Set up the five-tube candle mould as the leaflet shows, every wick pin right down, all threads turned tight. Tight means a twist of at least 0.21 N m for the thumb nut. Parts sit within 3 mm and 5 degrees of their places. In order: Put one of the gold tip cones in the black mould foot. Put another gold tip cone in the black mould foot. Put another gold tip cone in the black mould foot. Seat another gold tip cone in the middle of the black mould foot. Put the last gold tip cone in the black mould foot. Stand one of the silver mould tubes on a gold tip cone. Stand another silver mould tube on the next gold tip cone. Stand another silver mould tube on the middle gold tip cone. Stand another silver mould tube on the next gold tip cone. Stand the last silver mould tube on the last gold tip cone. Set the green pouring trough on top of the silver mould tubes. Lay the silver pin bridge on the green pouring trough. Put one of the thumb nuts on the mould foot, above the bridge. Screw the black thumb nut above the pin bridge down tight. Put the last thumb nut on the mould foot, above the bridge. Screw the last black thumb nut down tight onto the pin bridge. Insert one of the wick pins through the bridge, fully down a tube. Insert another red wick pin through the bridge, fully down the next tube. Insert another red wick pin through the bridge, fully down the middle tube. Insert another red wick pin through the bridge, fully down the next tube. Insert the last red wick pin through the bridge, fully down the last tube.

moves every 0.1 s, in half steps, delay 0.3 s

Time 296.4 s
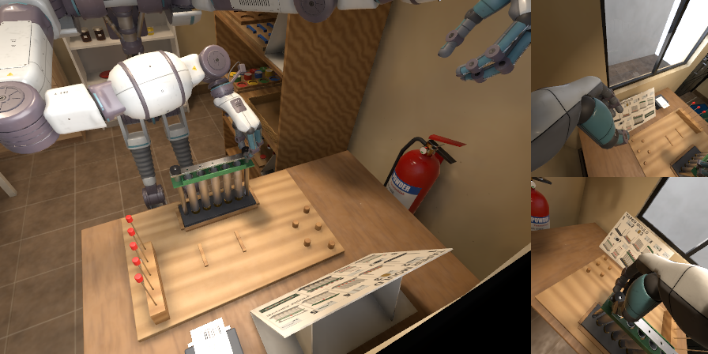C545 R490639419500600501561500421017t521539652i534576654m508578654e376589378 L594551383447585504479483596042t522473653i530411655m506411654e539545470

Rt504530489i497484494m499484493
Rt503522493i498489496m499488495
Rt501509498i499495499m500495498
Rt501500500i500501500m501500500
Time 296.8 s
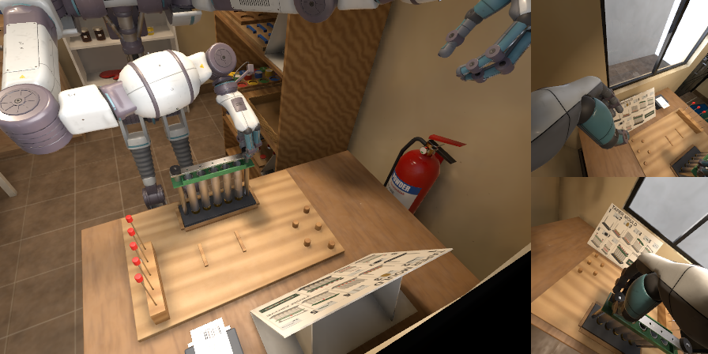C545 R490638419500600500550500413017t521539652i534576654m509578654e380591379 L594551383447585504479483596042t522473653i530411655m506411654e539545470

Rt500500499m500501500
Ri500501500
Rt500500499m500501500
Rt500499500i500502500m500502500
Rt500494501i500506500m501506500
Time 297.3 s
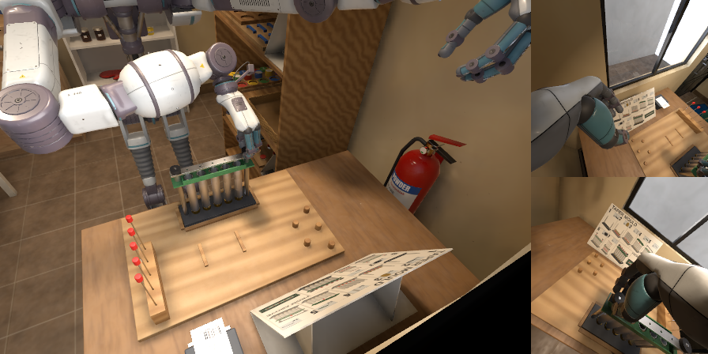C545 R490638419500600500550500413021t520537652i534578654m509579655e380590379 L594551383447585504479483596042t522473653i530411655m506411654e539545470

Rt501494501i499508500m501506500
Rt501496501i499505500
Rm500501500
R500500500500498500500m500499500
R500500500500496500500
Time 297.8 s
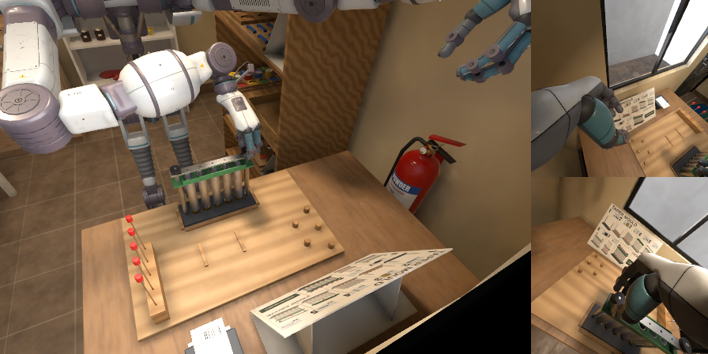C545 R490638419500600500550500413031t520532653i534583655m509585655e380590379 L594551383447585504479483596042t522473653i530411655m506411654e539545470

R500500500500486500500e489488491
R500500500500472500500
R498500499500444500500
R498500499500414500500e422470470
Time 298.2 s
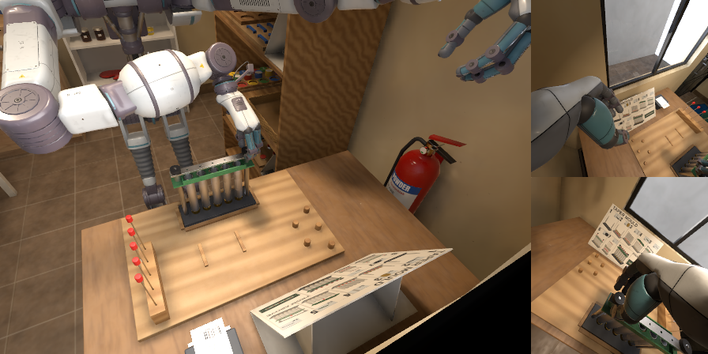C545 R490638419500600500551500414034t521531653i533585655m509585655e380590379 L594551383447585504479483596042t522473653i530411655m506411654e539545470

R498500496500402500500
R497498498503404500500
R498500499503412500500e449466481
R501500498504422498500e469450484
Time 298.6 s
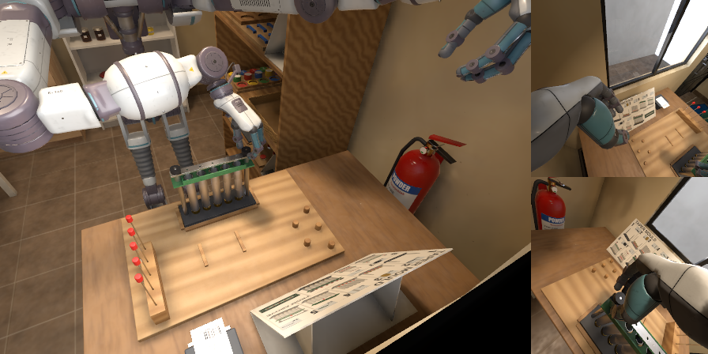C545 R490639419499600499580500440034t521531653i533585655m509585655e371586375 L594551383447585504479483596042t522473653i530411655m506411654e539546470

R501500498503428500500
R501498498503432500500
R500498500503434500500
R501498498503434500500
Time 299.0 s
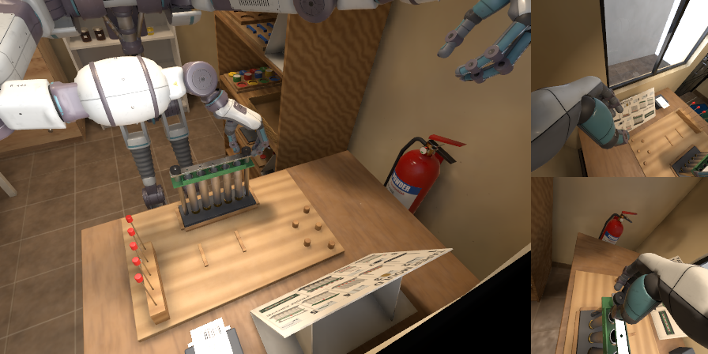C545 R490639419499600499600501501034t521531653i533585655m509585655e361577371 L594551383447585504479482596042t522473653i530411655m506411654e539546470

R500500500504434501500t500502500i500499500m500498500
R500500500503444502500t500505500i500495500m500494500
R502500501502456501500t500505500e527516508
R502500501502476501500t500505500i500495500m500494500
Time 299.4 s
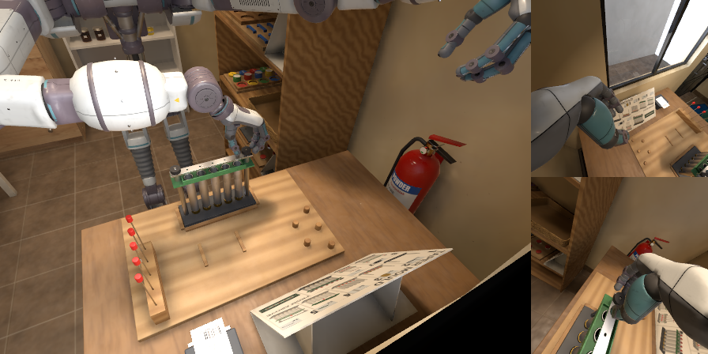C545 R490638419500600498588500548034t521531653i533585655m509585655e362574371 L594551383447585504479483596042t522473653i530411655m506411654e539545470

R500500500502496501500t500499500i500495500
R500500500500514500500t500503499i500499500m499498499
R500500500500528500500t501510498i500498499m499496498
R500500500500544500500t501512497i500498498
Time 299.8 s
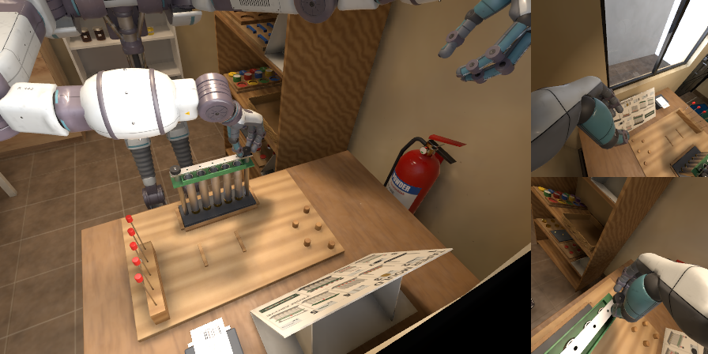C545 R490638419500600500568500573025t521534654i533580655m509579655e366577372 L594551383447585504479483596042t522473653i530411655m506411654e539546470

R500498500500558500500t501508498i500499499
R500498500498564499500t500509498i500498500m500494498e475482493
R500498500500566497500t500510498i500497500m500493498
R502498501500566497500t500512497i499495499m500492497
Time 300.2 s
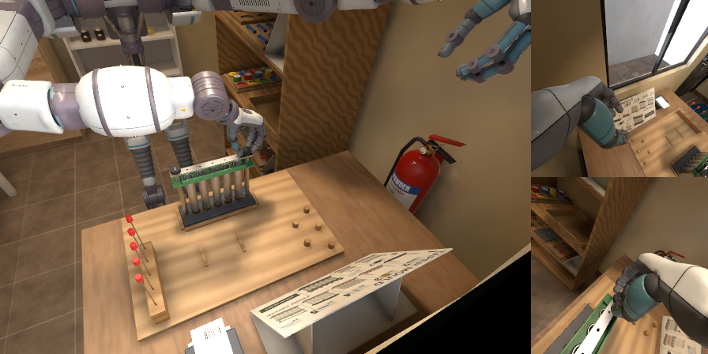C545 R490638419500600500581500558021t522536653i533577654m509579655e363575371 L594551383447585504479483596042t522473653i530411655m506411654e539546470

R502498501500568500500t501514497m499491497
R502498501498572499500t501516495i499494498m499490495
R502498501498578499500t502517495m499489495
R502498501498586499500t501518495i499493498m500488496e546528515
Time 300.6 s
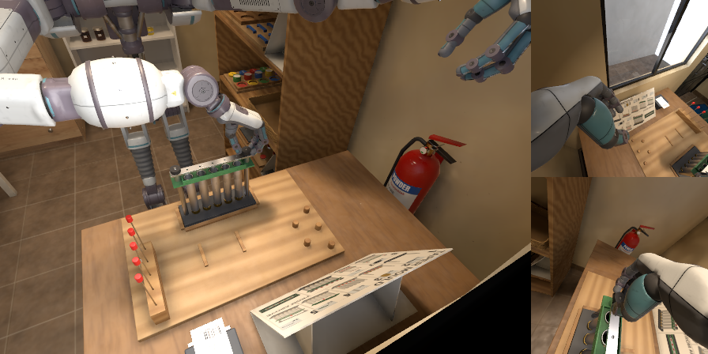C545 R490638419500600500599500515020t521537653i533577654m509579655e360573370 L594551383447585504479483596042t522473653i530411655m506411654e539545470

R500498500498596499500
R502496501497600500500e587528528
R502496501497582500500
R502498501496554502500t501514496i499495498m499490496
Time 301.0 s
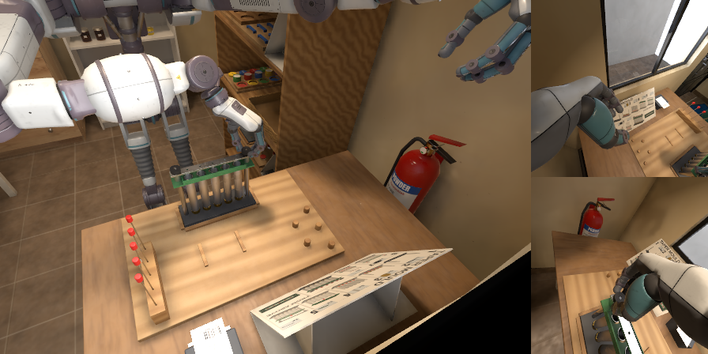C545 R490639419500600501591501459019t522538653i533576654m509578655e365579372 L594551383447585504479482596042t522473653i530411655m506411654e539545470

R499496502498526503500t501506499i500498500m500496499
R499498502498506503500t501500500i500501500m500501500
R497498500499486502500i500501500e492486494
R499498502499470502500t500500499i500501500m500501500
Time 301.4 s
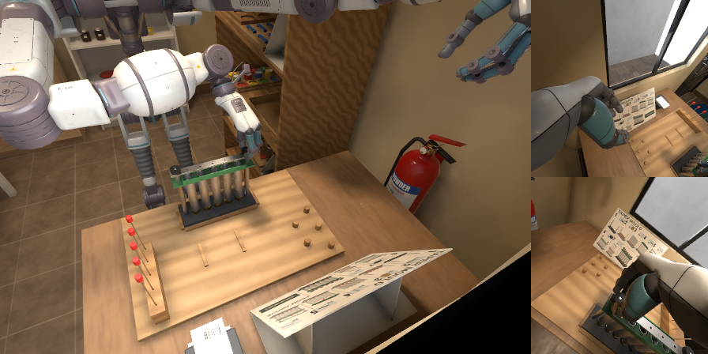C545 R490639419501600501554500416019t521537653i533576654m510578655e379585377 L594551383447585504479483596042t522473653i530411655m506411654e539546470

R500500500500440503500t500499500i500501500
R498502499500410503500t499498500i500503500m500503500e422470470
R495502496502400501500t499495500i500506500m500507499
R495498496503404500500t499495499e430464476
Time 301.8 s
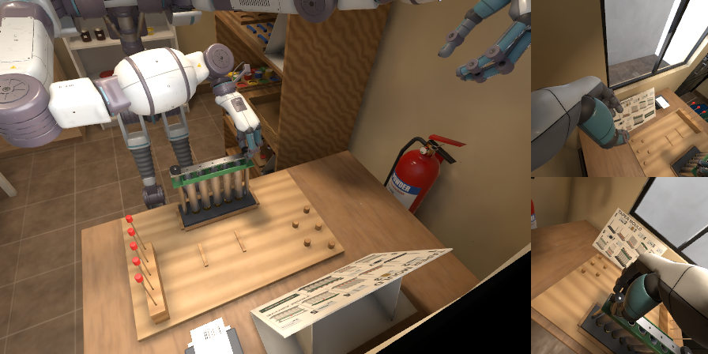C545 R490638419500600499559499420023t522535653i533578654m510580656e378584377 L594551383447585504479483596042t522473653i530411655m506411654e539546470

R498500499503414500500t500497500m499503499e452460484
R500500500503424500500t500499500m499499499e473448487
R501500498504430501500t500501500
R500500500504434501500m500499500
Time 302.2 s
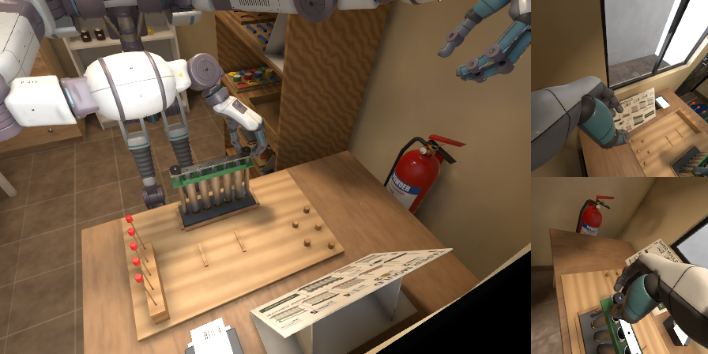C545 R490639419499600499596501474033t521531653i533583654m510586655e364576371 L594551383447585504479483596042t522473653i530411655m506411654e539546470

R500500500504436498500t500501500
R498500499503436500500
R498500499503436502500m500499500e521538509
R502500501503444502500t500504500i500497500m500496500
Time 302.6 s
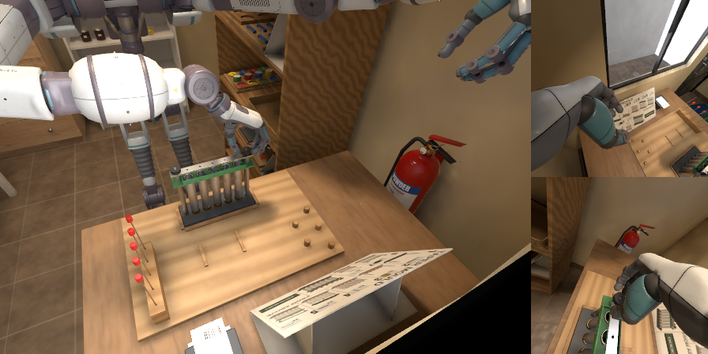C545 R490638419499600499597501526034t521531653i533584654m509585654e361568370 L594551383447585504479483596042t522473653i530411655m506411654e539546470

R502502501502454501500i500496500m500495500
R502500501502474501500t500504500m500495500
R500500500502494501500t500504500i500496500m500495500
R500500500500512500500t500499500i500496500m500496500
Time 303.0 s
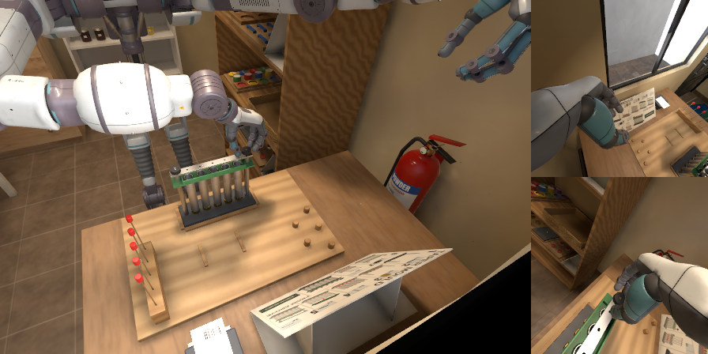C545 R490638419500600499576500565031t522532653i533584654m509584654e365574371 L594551383447585504479483596042t522473653i530411655m506411654e539546470

R500500500500526500500
R499500502500542500500t500506499i500500499m500498499
R500500500500556500500t501514497i499497499m500495498
R500500500501564498500t501519495i499495498m499492496e475480493
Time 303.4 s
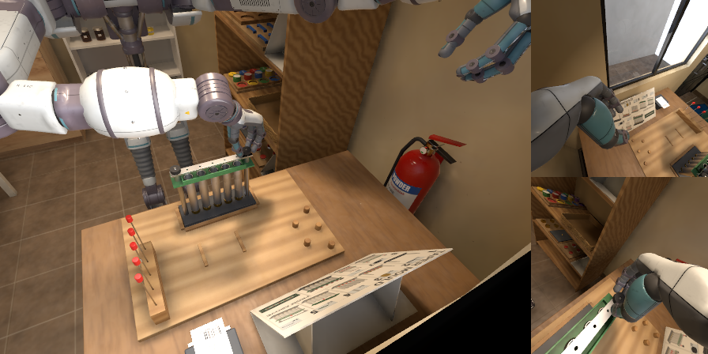C545 R490638419500600500571500570024t522534653i533578654m509578655e366575372 L594551383447585504479483596042t522473653i530411655m506411654e539546470

R500500500500566497500m499491496
R500500500498566499500t501517495i499494498m499490496
R502498501498566499500
R502498501498568499500
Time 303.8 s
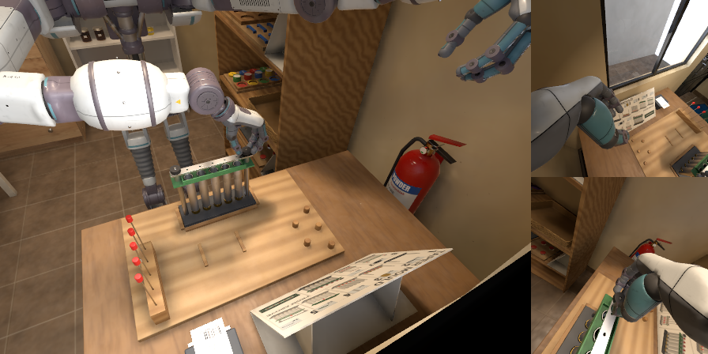C545 R490638419499600500592501539020t522537653i533577654m509578655e361571370 L594551383447585504479483596042t522473653i530411655m506411654e539545470

R501498498500576497500
R501498498498584499500
R500498500498594499500e564532521
R502498501497602500500
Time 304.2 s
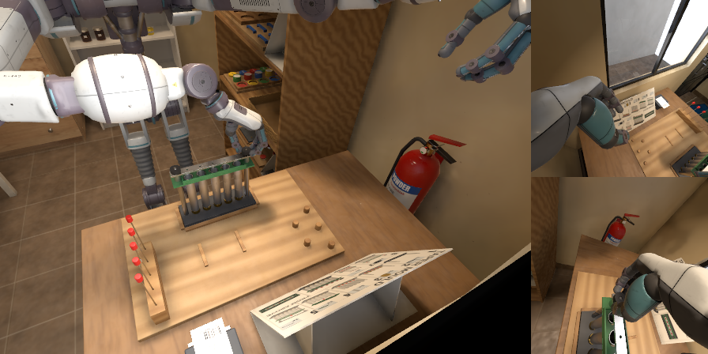C545 R490639419499600500600501491019t522538653i533577653m509578654e361573370 L594551383447585504479483596042t522473653i530411655m506411654e539545470

R502496501497586500500e581524529
R500496500497560500500
R499496502498532503500
R497496500498512503500
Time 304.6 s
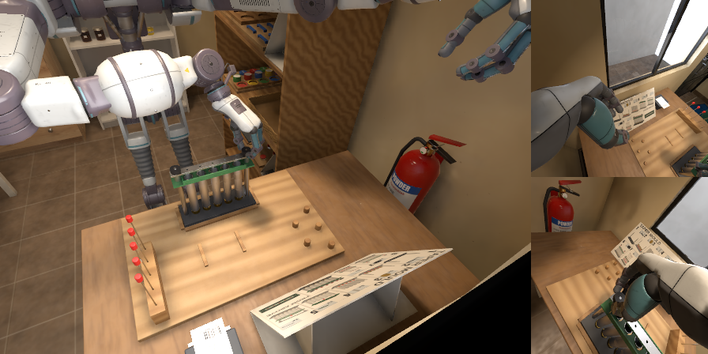C545 R490639419501600501573500431019t522538653i533577653m509578654e373581375 L594551383447585504479483596042t522473653i530411655m506411654e539545470

hold
hold
R498498499t500514496m500491496
R498500499500494500500t500506499i500497500m500496499
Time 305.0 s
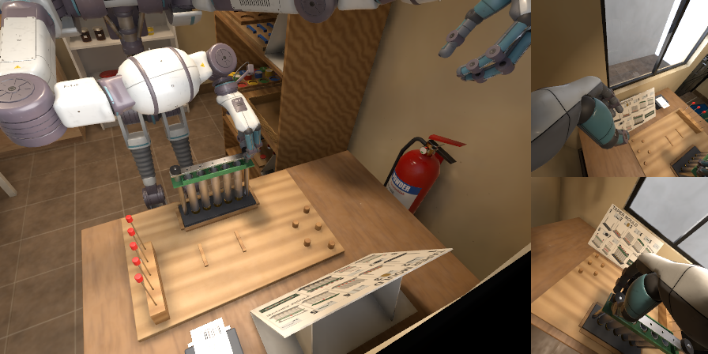C545 R490639419501600500550500413019t522538653i533577653m509578655e381584378 L594551383447585504479483596042t522473653i530411655m506411654e539545470

R498500499500484500500t501500500i500501500m499500500
R498500499500468503500t500499500m500501500e473482487
R498502499500436503500m500501500
R500502500502408501500t499500500i500501500m500502500e420468469
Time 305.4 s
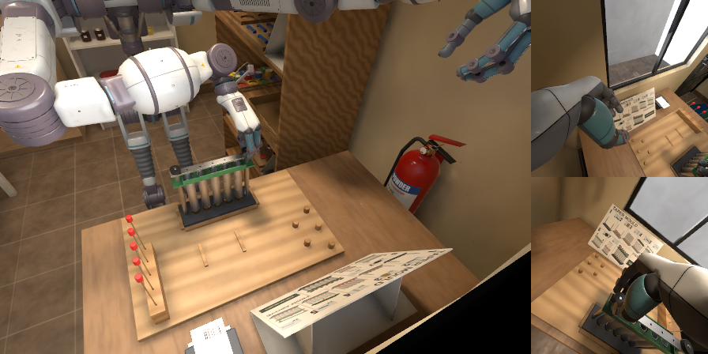C545 R490639419500600500552500414020t522537653i533577654m509578655e381584378 L594551383447585504479483596042t522473653i530411655m506411654e539545470

R497500498501402498500t499499500i500502500m500502500
R497500498501406498500t499497500i500504500m500504500
R498500499503414500500t499497499i500502500e455456483
R500500500503424500500t499498500i500502501m500503500e476440489
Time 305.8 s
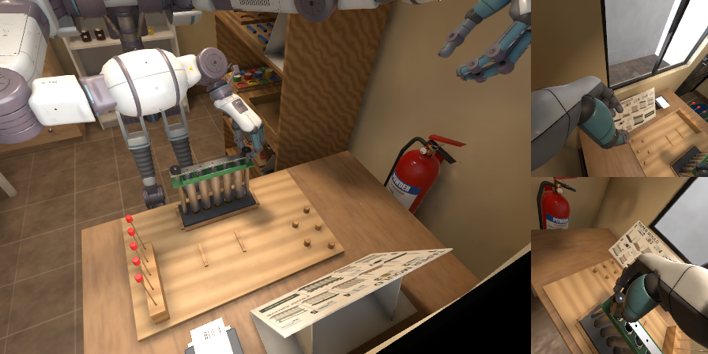C545 R490639419499600499582501443024t523535653i533578654m509580655e371579374 L594551383447585504479483596042t522473653i530411655m506411654e539545470

R501498498503432500500i500502501
R501498498504436501500t500499500
R500500500504438501500i501502500
R500500497503438500500
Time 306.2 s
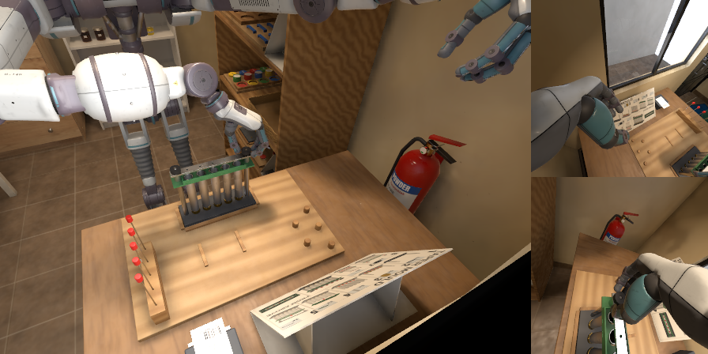C545 R490639419499600498600501503030t522532653i533581654m509584655e362569370 L594551383447585504479482596042t522473653i530411655m506411654e539546470

R501500498503438500500i500499500m500499500e515542507
R502500501503444500500t500504500i500495500m500495499
R500502503502454501500m500494499
R502500501502472501500i500495500m501495500
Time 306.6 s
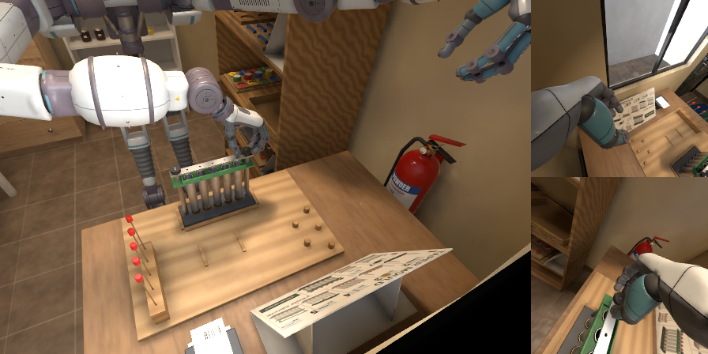C545 R490639419500600499588501547032t522531653i534584655m509585655e363567370 L594551383447585504479483596042t522473653i530411655m506411654e539545470

R502500501502492501500t499503500i500496500m501496500
R499500502502510501500t500502500i500499500m500500499
R500500500500526500500t500509498i499497499m499498499
R500500500500540500500t501516496i499494498m499495498
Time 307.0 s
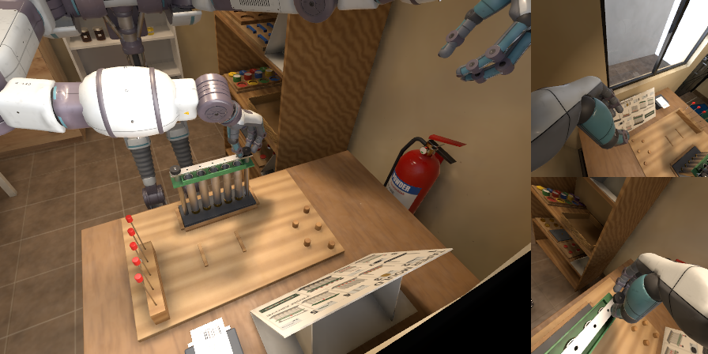C545 R490639419501600500569500573024t522534653i534579655m509579654e366574372 L594551383447585504479483596042t522473653i530411655m506411654e539545470

R500500500500554500500t502516495m500493497
R502498501500562500500t502516496i499492498m500491497e478476493
R502498501498564499500t502516496i499492498
R502498501500564497500
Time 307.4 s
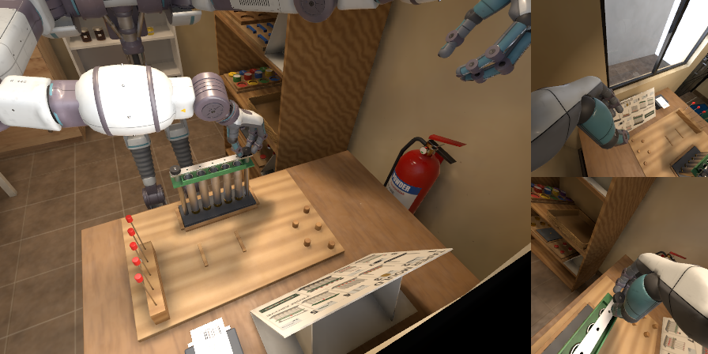C545 R490639419500600500580500560021t521536653i533577654m509579654e364572371 L594551383447585504479483596042t522473653i530411655m506411654e539545470

R500498500500564497500
R500500500500568500500
R502498501498576499500
R502498501498582499500
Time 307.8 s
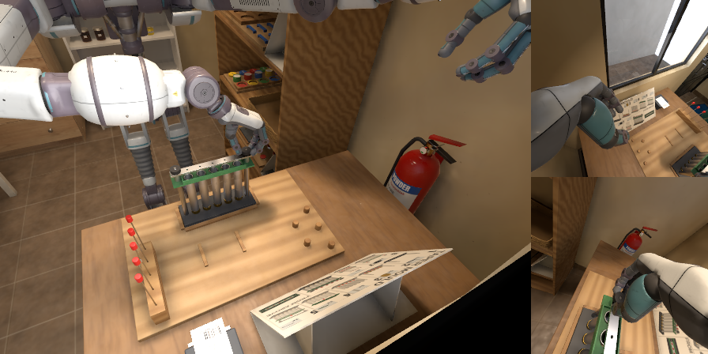C545 R490639419499600500598501519020t521537653i534576654m509578654e361568370 L594551383447585504479483596042t522473653i530411655m506411654e539545470

R502498501498590499500e559534518
R502498501497600500500
R502498501497592500500e585526530
R502496501497568500500
